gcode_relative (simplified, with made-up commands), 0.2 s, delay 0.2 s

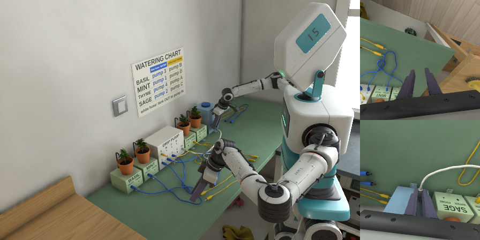R 482 -560 52, 31 -17 -93, 47 88 -1, 13. L 496 232 156, 47 0 -88, 1 100 1, 31. Base. Camera 328 1155 955, 19 -88 -44, -98 -19 -6

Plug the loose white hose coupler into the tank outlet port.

T1 G91 G1 X0.7 Y-0.5 Z0.0 A0.0 B0.0 C0.0 S0.0
